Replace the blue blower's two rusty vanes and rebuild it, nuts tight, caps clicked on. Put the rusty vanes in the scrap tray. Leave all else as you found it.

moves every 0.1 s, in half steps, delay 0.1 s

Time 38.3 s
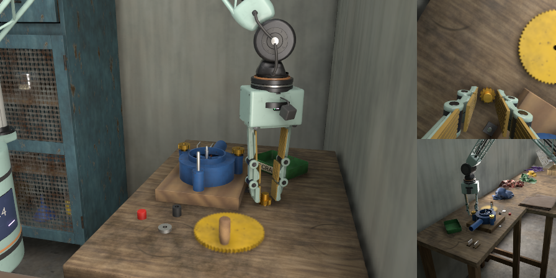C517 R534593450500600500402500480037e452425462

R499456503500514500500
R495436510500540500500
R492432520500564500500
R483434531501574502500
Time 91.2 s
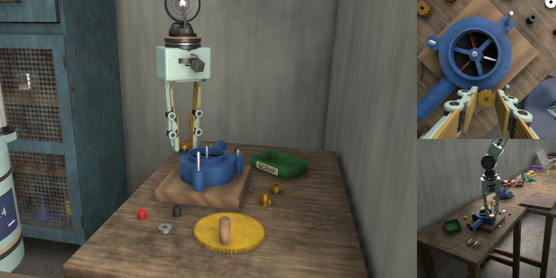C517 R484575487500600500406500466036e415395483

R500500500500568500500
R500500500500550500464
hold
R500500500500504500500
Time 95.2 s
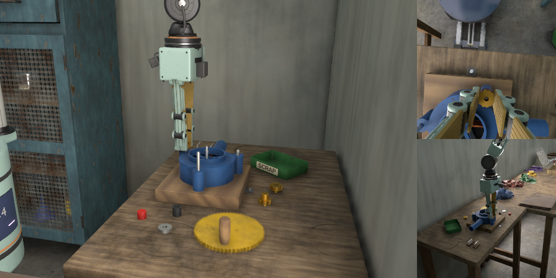C517 R484575487500600500523500597028e415395483

R502500499500488500500
hold
hold
hold
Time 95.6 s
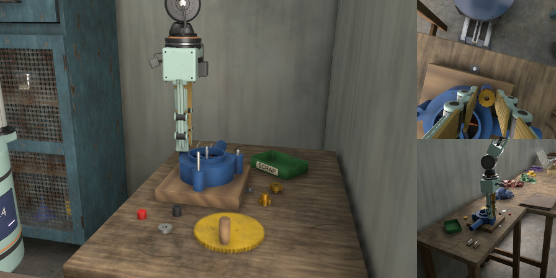C517 R484575487500600500512500599036e415395482

hold
hold
R500500500500526500500
R500500500500554500500
R500500500499570498500
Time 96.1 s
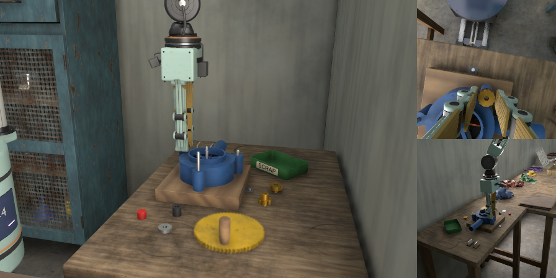C517 R484575487500600500525500597036e415395482

R500500500498578501500
R498500501500580500500
R500500500500580500500
R499498498500582500500
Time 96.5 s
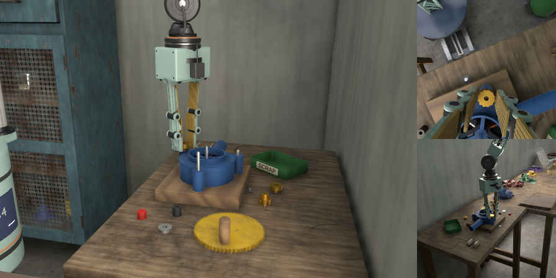C517 R484575487500600500574500567036e415395483

R500500500500582500500
R500500500500580500500
R500500500500580500500
R500500500500580500500
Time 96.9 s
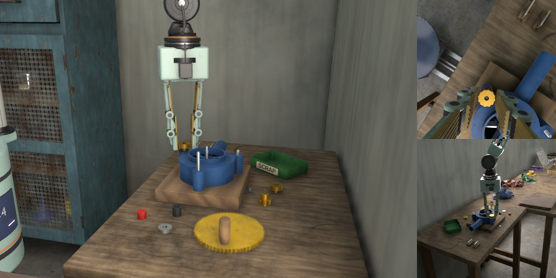C517 R484575487500600500599500512036e414395483

R500500500500580500500
R500500500500582500500
R500500500500582500500
R500500500500580500500
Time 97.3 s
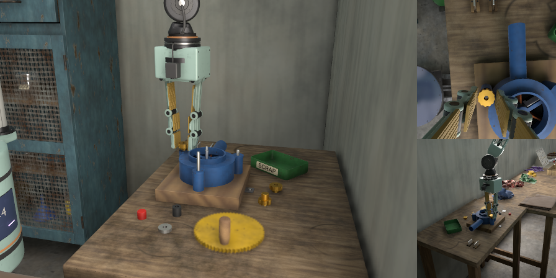C517 R484575487500600500588500452036e414395483

R500500500500580500500
R500500500500580500500
R500500500500580500500
R500500500500580500500
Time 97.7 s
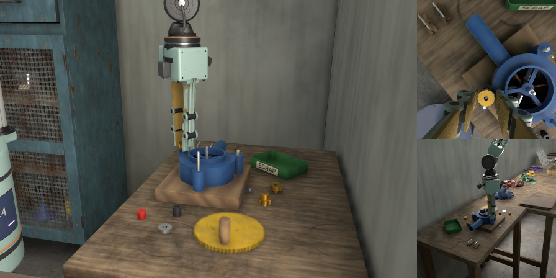C517 R484575487500600500544500410036e414395483

R500500500500582500500
R500500500500582500500
R500500500500580500500
R500500500500580500500
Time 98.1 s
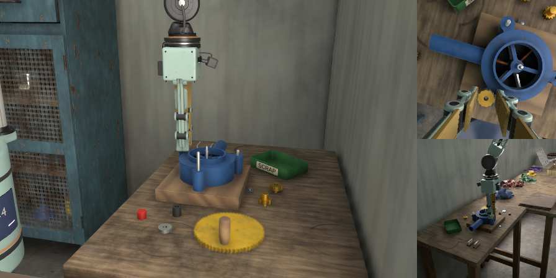C517 R484575487500600500484500401036e414395483

R500500500500580500500
R500500500500580500500
R500500500500580500500
R500500500500580500500
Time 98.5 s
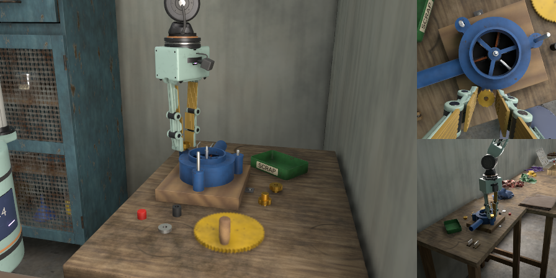C517 R484575487500600500430500428036e414395483

R500500500500580500500
R500500500500582500500
R500500500500578500500
R500500500500568500500
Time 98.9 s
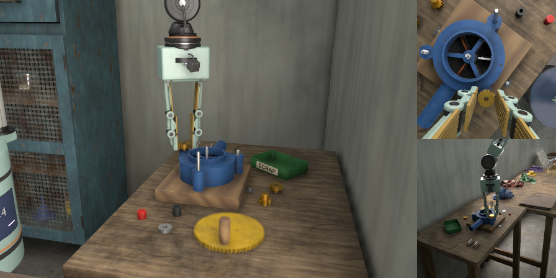C517 R484575487500600500402500481036e415395483

R500500500500548500464
R500500500500524500500
hold
hold
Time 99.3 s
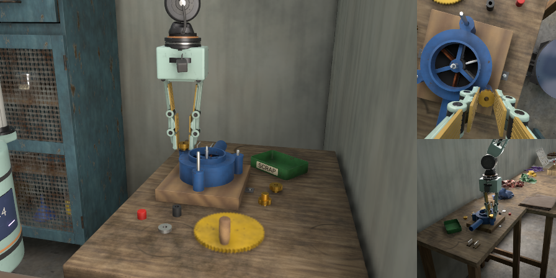C517 R484575487500600500401500511029e415395483

hold
hold
R500500500500484500500
R500500500500460500500
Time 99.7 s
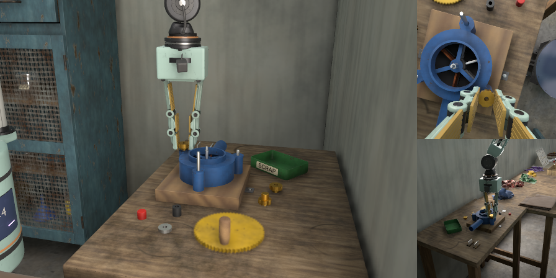C517 R484575487500600500400500510028e415395483

R500500500500438500500
R500500500500426500500
R500500500500422500500
R500500500500420500500
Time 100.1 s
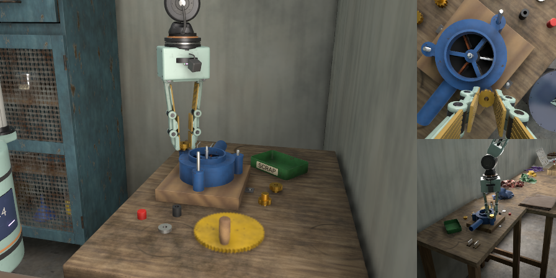C517 R484575487500600500407500463028e415395483

R500500500500418500500
R500500500500420500500
R500500500500420500500
R498500501500418500500
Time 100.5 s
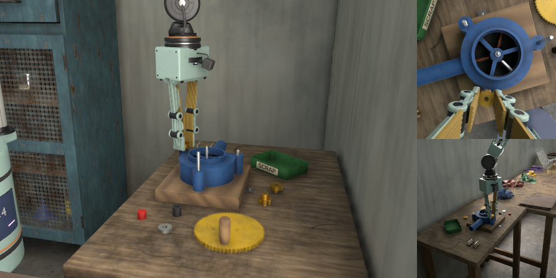C517 R485575487500600500445500416028e414395483

R498500501500418500500
R497500499500420500500
R499500498501420502500
R499500498501420502500
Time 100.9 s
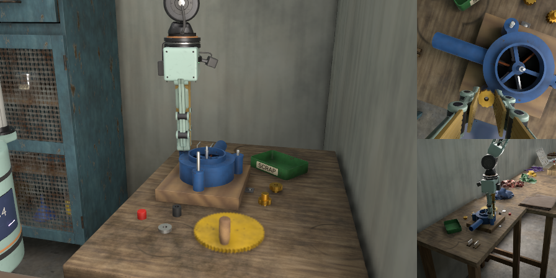C517 R485575487501600500504500400028e414395483

R497500499500420500500
R497500499500420500500
R499500498498418501500
R499502498498418501500
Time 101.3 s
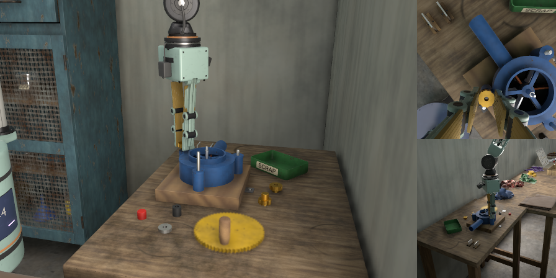C517 R485575487500600501561500420028e414395482

R499502498500420500500
R499502498500420500500
R499502498498418501500
R499502498498418501500
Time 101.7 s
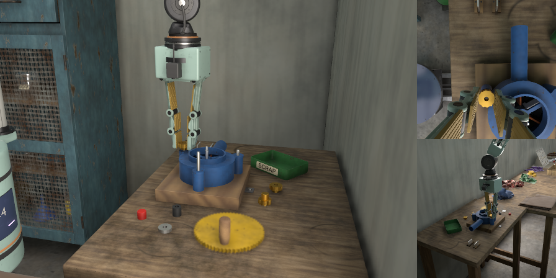C517 R484575487500600500595500470028e415395482

R499502498500420500500
R499502498500420500500
R499502498500420500500
R499502498499418498500
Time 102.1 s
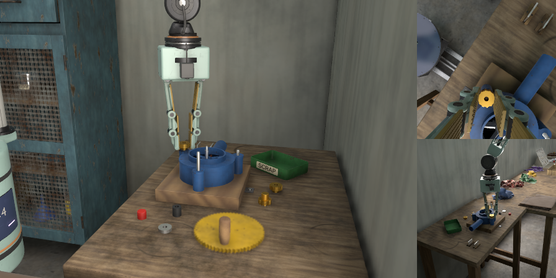C517 R484575487500600500595500530028e415395483

R501502497499420498500
R501502497500420500500
R499502498500420500500
R502502499500420500500
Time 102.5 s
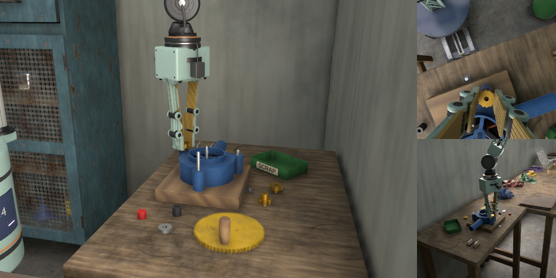C517 R484574487500600500560500580028e414395483

R502502499499426498500
R502500499500438500500
R500498500500464500500
R500494500500488500500
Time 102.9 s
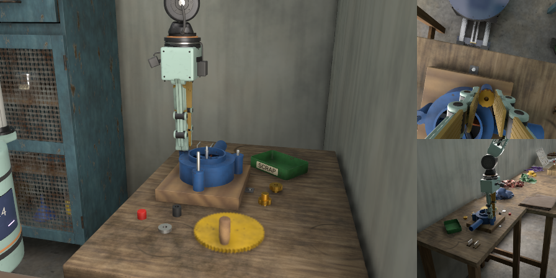C517 R484574487500600500514500599028e414395483

R500492500
hold
hold
hold
R500484500
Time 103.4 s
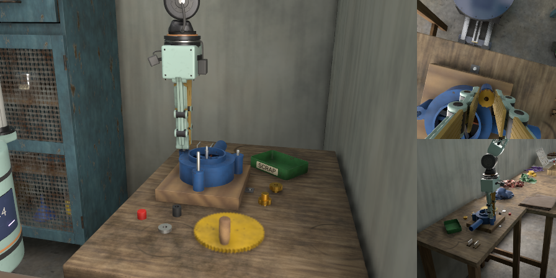C517 R484573487500600500512500599028e414395483

R501470504
R502468525
R505484549
R506506572
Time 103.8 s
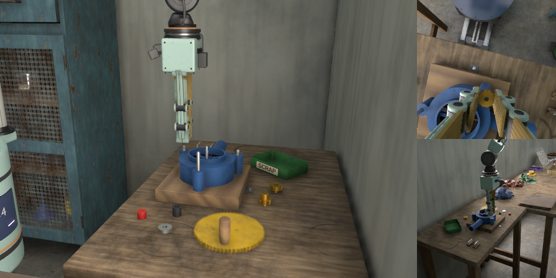C517 R484569489500600500512500599028e410393483

R508528584
R506546582
R505560574
R505572561
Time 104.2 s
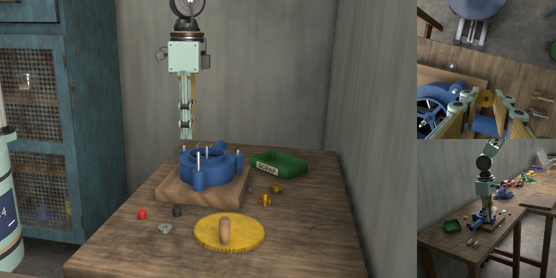C517 R486574506499600498512502599028e415396493

R505580547
R502574527
R499560511
R499540503
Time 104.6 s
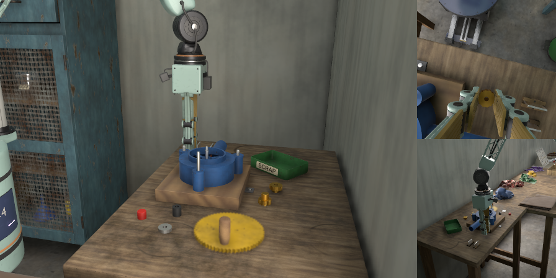C517 R487590516499600499512501599028e427405501

R500524500
hold
R501504497
hold
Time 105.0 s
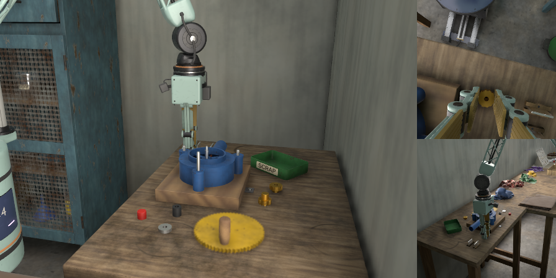C517 R487595517500600500512500599028e431408502

hold
R500504500500500500510
R500504500500500500509
hold
hold
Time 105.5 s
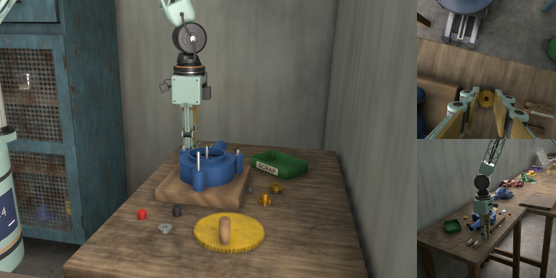C517 R487595516500600500512500599031e431408502

hold
hold
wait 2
R500478500500502500540
R501454497500510500540
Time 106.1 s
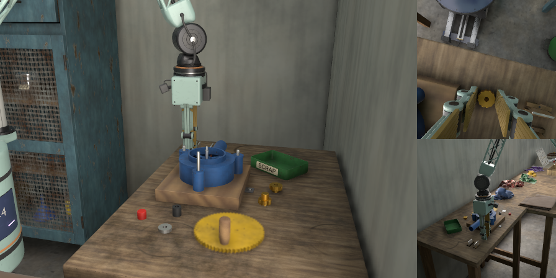C517 R487596516500600500512500599037e431408502

R503428489499534498540
R506418479498560501540
R510416461501574502540
R517426444501576502535
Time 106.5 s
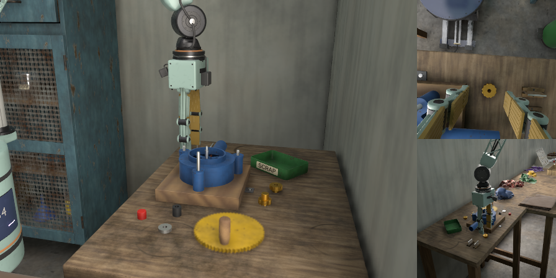C517 R487582514501600500536500593077e421401498

R522440426501576502500
R525452416498576501500
R529468408498578501500
R528482407498576501500
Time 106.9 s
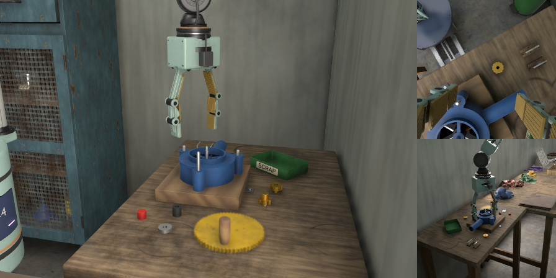C517 R492568499501600501581499558112e414395488

R529502402496576501500
R527516407496574501500
R521536428496568501500
R516548451496556499500
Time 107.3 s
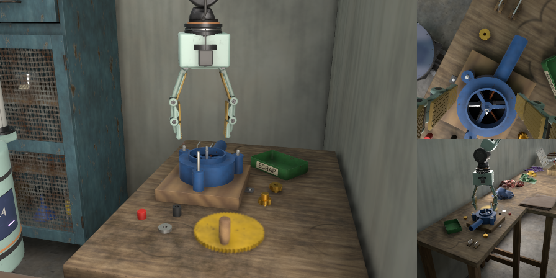C517 R498567479500600501600500505112e417397478

R509546476496534499500
R501532491496512499460
R499518498497500497460
R500506500497498499460
